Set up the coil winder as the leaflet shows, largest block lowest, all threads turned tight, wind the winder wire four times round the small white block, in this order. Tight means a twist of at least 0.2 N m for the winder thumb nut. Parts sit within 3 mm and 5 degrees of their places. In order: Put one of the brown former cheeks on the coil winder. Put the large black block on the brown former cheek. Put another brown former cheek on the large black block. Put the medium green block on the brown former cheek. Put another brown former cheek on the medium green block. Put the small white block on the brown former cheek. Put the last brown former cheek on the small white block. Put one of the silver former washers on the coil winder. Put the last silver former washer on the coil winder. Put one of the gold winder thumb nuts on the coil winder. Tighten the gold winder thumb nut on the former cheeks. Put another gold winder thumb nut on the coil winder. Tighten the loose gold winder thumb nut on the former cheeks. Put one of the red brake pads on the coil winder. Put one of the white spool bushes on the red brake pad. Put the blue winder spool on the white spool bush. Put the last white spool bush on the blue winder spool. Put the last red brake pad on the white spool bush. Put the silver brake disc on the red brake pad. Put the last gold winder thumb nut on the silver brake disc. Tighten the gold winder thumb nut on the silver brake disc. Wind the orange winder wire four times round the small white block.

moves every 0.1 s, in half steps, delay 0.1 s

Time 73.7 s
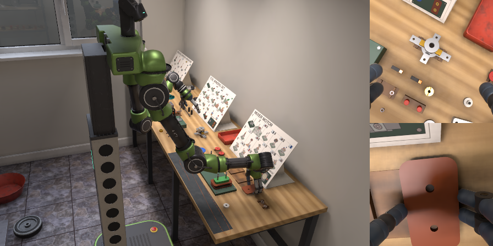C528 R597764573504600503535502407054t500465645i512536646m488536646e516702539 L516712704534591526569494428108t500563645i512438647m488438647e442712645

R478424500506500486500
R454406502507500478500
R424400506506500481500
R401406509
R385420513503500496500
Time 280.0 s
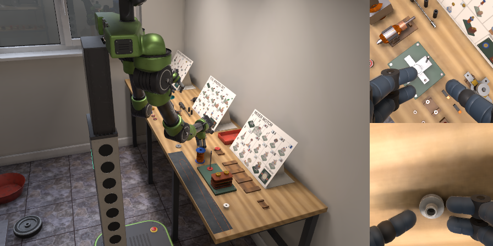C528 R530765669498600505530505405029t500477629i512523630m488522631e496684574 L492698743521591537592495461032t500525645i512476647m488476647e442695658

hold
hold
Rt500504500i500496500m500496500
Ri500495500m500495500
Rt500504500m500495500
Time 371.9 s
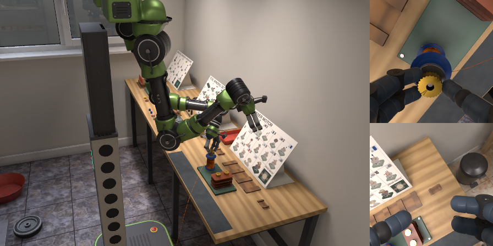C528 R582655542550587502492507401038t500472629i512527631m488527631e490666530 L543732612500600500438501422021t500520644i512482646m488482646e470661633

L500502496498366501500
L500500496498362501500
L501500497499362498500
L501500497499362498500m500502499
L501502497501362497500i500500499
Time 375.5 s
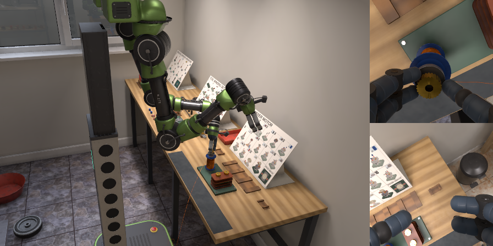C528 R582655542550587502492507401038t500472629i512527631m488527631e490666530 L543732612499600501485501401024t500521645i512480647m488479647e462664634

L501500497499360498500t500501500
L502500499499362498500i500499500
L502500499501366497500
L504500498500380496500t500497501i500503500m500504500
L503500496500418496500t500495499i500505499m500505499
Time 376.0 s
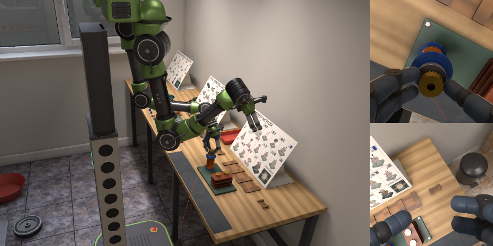C528 R582655542550587502492507401038t500472629i512527631m488527631e490666530 L543732612498600500573502431026t500522645i512479647m488479647e448667635

L502500495500468496500t500487495i500511496m500511496
L498502496501530497500t500482491i500515494m500515494
L498500496502578499500t500490496i500509497m500509497
L498500496500612500500t500492497i500506498m500506498
L497500495500630500500t500489496i500507497m500507497
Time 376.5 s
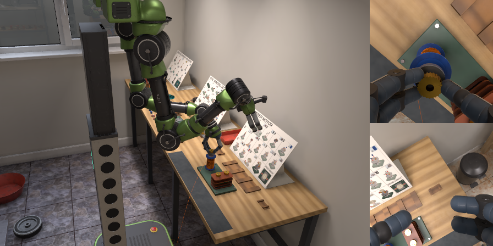C528 R582655542550587502492507401038t500472629i512527631m488527631e490666530 L543732612499600500584501445018t500518644i512483645m488483645e445667635

L499500494499638498500i500508497m500508497
L499500494497640499500t500486495i500509497m500509497
L498500496497640499500i500510497
L498500496498640501500m500510497
L498500496498640501500
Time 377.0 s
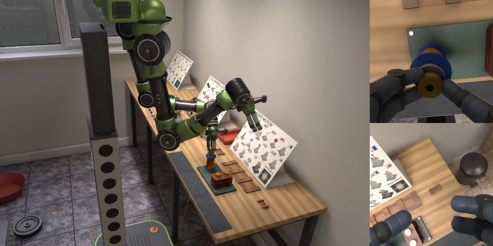C528 R582655542550587502492507401038t500472629i512527631m488527631e490666530 L543732612500600501506501400018t500518644i512483645m488483645e457665634

L498500496499634503500t500490497i500508498m500508498
L498498496499598503500t500496499i500503499m500503499
L500500496499548503500t500501500i500499500m500499500
L500500496501480502500t500502500i500499500
L500500496501424502500
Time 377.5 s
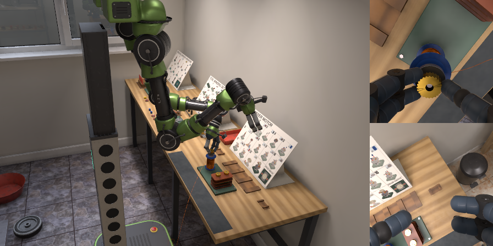C528 R582655542550587502492507401038t500472629i512527631m488527631e490666530 L543732612500600500433500425020t500519644i512482646m488482646e471661632

L501500497500386500500
L501500497500368500500
L501502497500362500500
L501502497499360498500
L501502497499360498500i500500499m500501499
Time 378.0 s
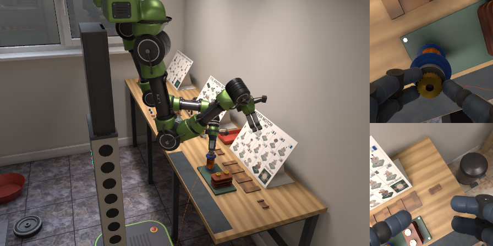C528 R582655542550587502492507401038t500472629i512527631m488527631e490666530 L543732612499600501496501400022t500520644i512481646m488481646e460664634

L501500497499360498500
L501500497499364498500
L501500497500368496500t500503501i500497501m500499501
L503500496500400496500t500497500i500501500m500501500
L503500496500444496500t500488496i500508498m500508498
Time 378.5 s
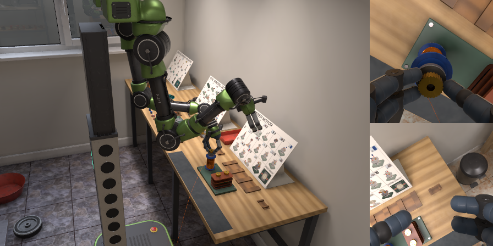C528 R582655542550587502492507401038t500472629i512527631m488527631e490666530 L543732612498600500579502439023t500521644i512481645m488482645e447667635

L502500495501506497500t500479492i500516495m500515495
L498502496502562499500t500484494i500513496m500513496
L498500496502602499500
L498500496500624500500i500512496
L498500496497634499500
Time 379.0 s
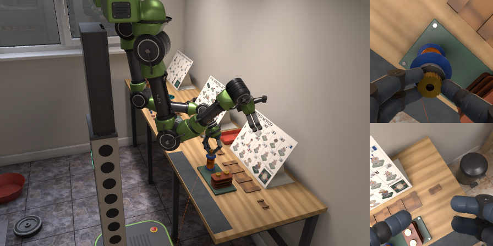C528 R582655542550587502492507401038t500472629i512527631m488527631e490666530 L543732612499600501578501437018t500518644i512483645m488484645e446667635

L498500496497638499500t500486495i500511497m500510497
L498500496497640499500t500487495i500510497m500509497
L500500496498640501500t500488496i500509497
L500502496498640501500t500489496m500508497
L498502496499640503500
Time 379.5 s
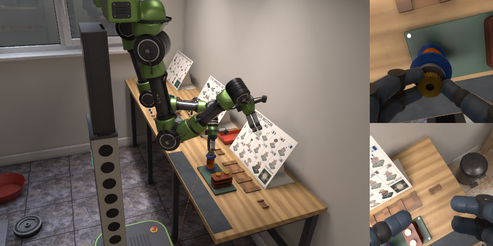C528 R582655542550587502492507401038t500472629i512527631m488527631e490666530 L543732612501600501495501400018t500518644i512483646m488484646e459665634

L498500496499616503500t500495498i500504499m500504499
Lt500499500i500500501m500501500
L500500496499510503500t500501500i500499500m500499500
L500502496499446503500t500502500i500499500m500499500
L500502496500400500500
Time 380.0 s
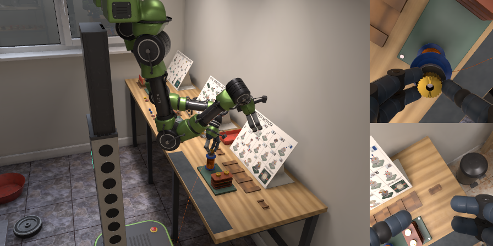C528 R582656542550587502492507401038t500472629i512527631m488527631e490666530 L543732612500600500434501425020t500519644i512482646m488483646e471661632

L500502496500374500500
L498502496500364500500
L501500497499360498500t500499500m500501499
L501500497499360498500
L501500497499360498500m500501499
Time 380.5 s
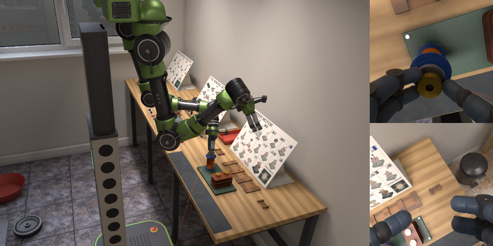C528 R582655542550587502492507401038t500472629i512527631m488527631e490666530 L543732612499600501508501400023t500521644i512481646m488481646e458665634

L501500497499364498500t500499500
L501500497499368498500m500501500
L501500497500386496500t500501501m500499501
L501502497500426496500t500492498i500507498m500505499
L500500496500480496500t500484493i500513495m500511496
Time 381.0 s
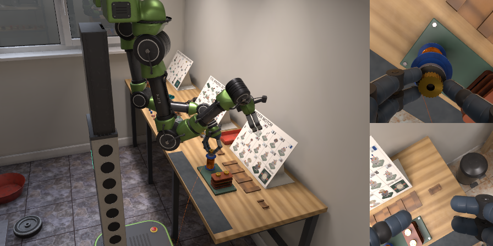C528 R582655542550587502492507401038t500472629i512527631m488527631e490666530 L543732612498600500585502447023t500521645i512481646m488482646e446667635

L500502496499540498500t500480491i500516494m500515494
L498502496500586500500t500484493i500513495m500512495
L498502496500616500500t500485495i500513496m500511497
L497500495500632500500t500486495
L497500495499638498500i500512496
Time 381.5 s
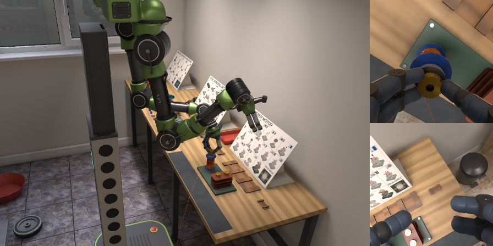C528 R582655542550587502492507401038t500472629i512527631m488527631e490666530 L543732612499600501571501430017t500518644i512484645m488483645e447667635

L497500495497640499500t500486495i500511496m500510497
L498502496498640501500t500487495m500509497
L498502496498640501500t500488496i500510497m500508497
L498502496498640501500t500489496i500509497
L498500496499630503500m500507497
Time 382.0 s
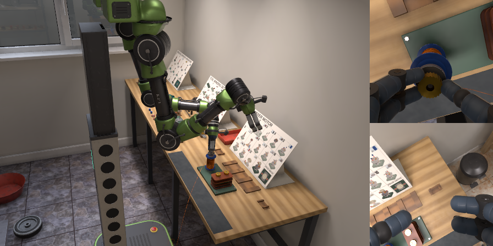C528 R582655542550587502492507401038t500472629i512527631m488527631e490666530 L543732612501600501483501401018t500518644i512484646m488484645e461664634

L498500496499592503500t500490497m500507498
hold
hold
hold
hold
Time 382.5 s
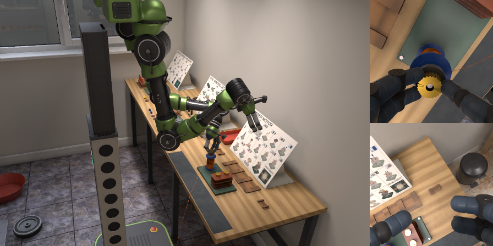C528 R582655542550587502492507401038t500472629i512527631m488527631e490666530 L543732612500600500431500428018t500518644i512483646m488483646e472660632

Lt500492497i500508497
L500502496500498500500t500496499i500504499m500503499
L500502496500490500500t500501500i500501500m500500499
L500502496500454500500t500502500i500499500m500498500
L501502497500412500500t500502500i500499500
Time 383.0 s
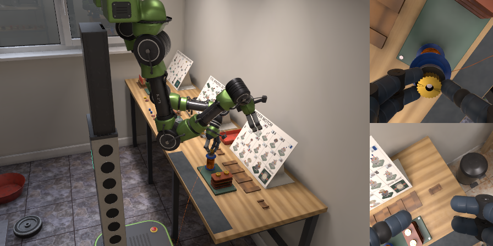C528 R582655542550587502492507401038t500472629i512527631m488527631e490666530 L543732612500600500432500426020t500519644i512482646m488481646e472660632

L501502497500380500500
L501502497500366500500i500499500
L501500497500362500500t500499500
L501500497499362498500
L501500497499362498500
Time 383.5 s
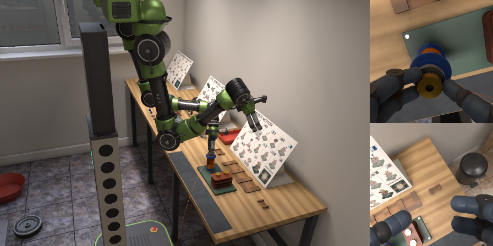C528 R582655542550587502492507401038t500472629i512527631m488527631e490666530 L543732612499600501508501400023t500520644i512481646m488480646e460664634

L501502497501362497500
L501500497501364497500
L502500499500372496500t500502501i500502500m500501501
L504500498500406496500t500496499i500504499m500503500
L501500497500450496500t500488496i500509497m500508498
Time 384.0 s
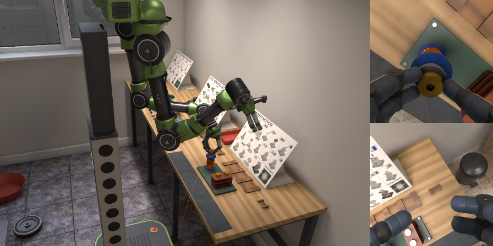C528 R582655542550587502492507401038t500472629i512527631m488527631e490666530 L543733612498600500585501447023t500521645i512481646m488481646e447667635

L500500496501512497500t500481492i500514495m500513495
L497502495502564499500t500486494i500512495m500512495
L497502495500604500500t500487495i500512496m500511496
L497500495500626500500t500488496i500510497m500510497
L497500495497636499500t500490497i500508498m500507498
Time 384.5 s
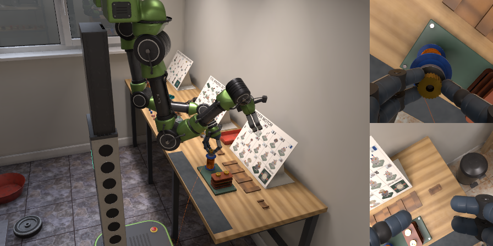C528 R582655542550587502492507401038t500472629i512527631m488527631e490666530 L543733612499600501571501430018t500518644i512484646m488483645e446667635

L497500495497640499500t500488496i500509497m500508497
L498500496498640501500t500489496
L498500496498640501500i500508497m500507497
L498500496498638501500t500490497m500507498
L498500496498638501500t500491497m500506498
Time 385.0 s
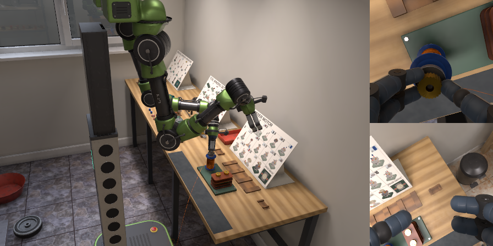C528 R582655542550587502492507401038t500472629i512527631m488527631e490666530 L543733612501600501482501402018t500518644i512484646m488483646e460664634

L498500496499610503500t500496499i500504499m500503499
Lt500501500i500500501m500501500
L500500496501500502500t500502500i500499500m500499500
L500502496500438500500i500499500m500499500
L501502497500394500500
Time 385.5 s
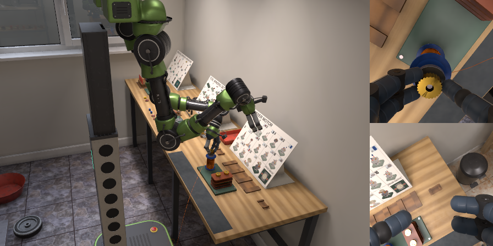C528 R582655542550587502492507401038t500472629i512527631m488527631e490666530 L543732612500600500437500423022t500520644i512482647m488481646e471660632

L499502498500372500500
L499500498500362500500
L501500497500360500500
L501500497499360498500
L501500497499360498500i500499499
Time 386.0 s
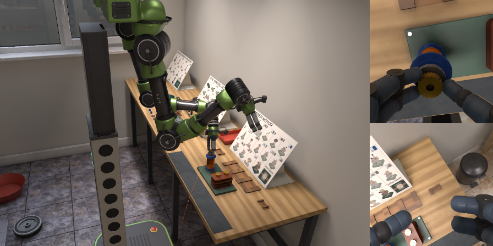C528 R582655542550587502492507401038t500472629i512527631m488527631e490666530 L543733612499600501519501402023t500521644i512481646m488481646e458665634

L501500497501362497500
L501500497500366496500
L503500496500390496500i500501500m500501500
L503500496500432496500t500490497i500508498m500508498
L503500496500488496500t500482493i500514496m500514495
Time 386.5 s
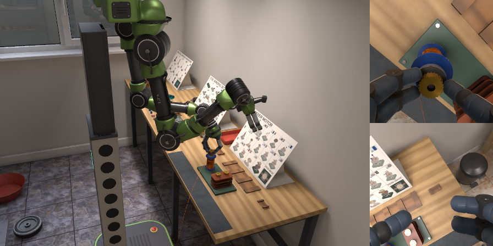C528 R582655542550587502492507401038t500472629i512527631m488527631e490666530 L543733612499600500589501454023t500521644i512481646m488481646e446667635

L500502496499546498500t500480491i500516494m500516494
L498502496500590500500t500483493i500515495
L498502496500618500500t500484494i500514496m500512496
L498502496499632498500t500485495i500513496
L498502496499638498500t500486495i500512496m500510497
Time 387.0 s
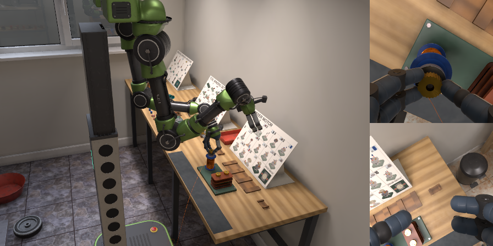C528 R582655542550587502492507401038t500472629i512527631m488527631e490666530 L543733612499600501563501423017t500518644i512484646m488484645e448667635

L500502496497640499500t500487495i500511496m500509497
L500502496498642501500t500488496i500510497m500508498
L500502496498642501500t500489496i500509497m500507498
L498502496498642501500
L498502496499628503500t500493498i500506498m500505498
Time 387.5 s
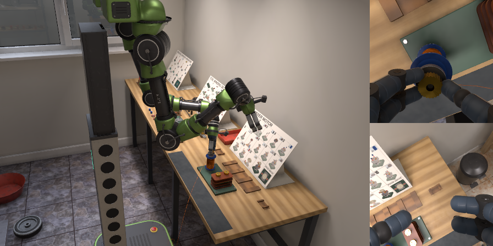C528 R582655542550587502492507401038t500472629i512527631m488527631e490666530 L543733612501600501472502404018t500518644i512484646m488484646e462664634

L498502496497586504500t500498500i500501500m500501500
L500502496497530504500t500501500i500499500m500499500
L500502496499464503500t500502500i500498500m500498500
L500502496500412500500i500499500
L500502496500380500500
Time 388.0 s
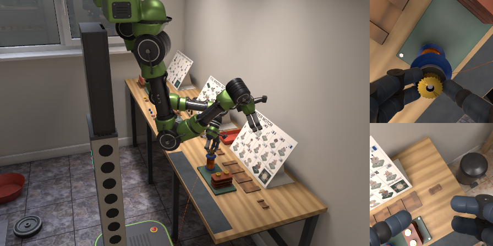C528 R582655542550587502492507401038t500472629i512527631m488527631e490666530 L543733612500600500443500418022t500521644i512482646m488482646e470661633

L500500496500366500500
L501500497499362498500
L501500497499362498500t500499500
L501500497499362498500m500501500
L501500497499362498500t500498500
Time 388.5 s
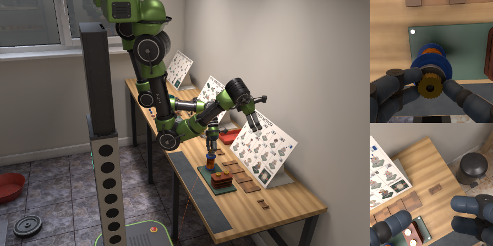C528 R582655542550587502492507401038t500472629i512527631m488527631e490666530 L543733612499600501531501405023t500521644i512481646m488481646e456665635

L501500497499366498500
L501500497500376496500t500502501i500501501m500501501
L503500496500414496500t500495499i500505499m500504499
L502500495500462496500t500487495i500510496m500510496
L500502496499524498500t500482493i500513495m500514495
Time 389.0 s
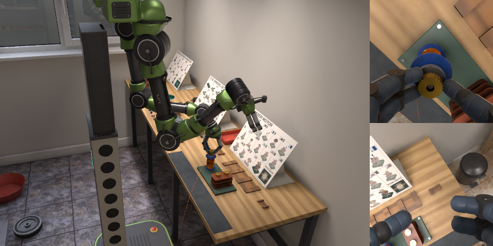C528 R582655542550587502492507401038t500472629i512527631m488527631e490666530 L543733613499600500591501458021t500520645i512483646m488482646e445667635

L500502496500574500500t500488495i500510496m500511496
L499500494500610500500t500488496i500511497m500511497
L499500494500628500500i500510497m500510497
L497500495499636498500t500489496i500509497
L497500495497638499500t500490497m500509497
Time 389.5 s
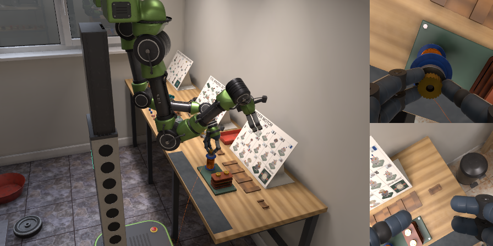C528 R582655542550587502492507401038t500472629i512527631m488527631e490666530 L543733612499600501554502416018t500518644i512484646m488483646e449667635

L498500496497640499500i500508497m500508497
L498500496498640501500t500491497
L498500496498640501500i500507498m500507498
L498502496499636503500t500492498
L498500496499604503500
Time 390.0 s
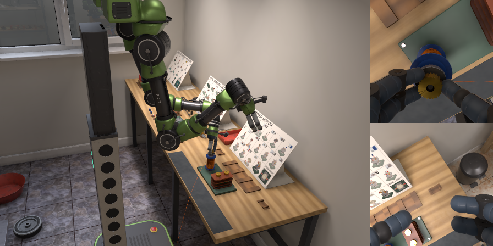C528 R582655542550587502492507401038t500472629i512527631m488527631e490666530 L543733612501600501460501408018t500519644i512484646m488483646e464663634

hold
Lt500493498i500506498m500507498
L498502496500508500500m500506498
Lt500494498i500505498
Lt500495498
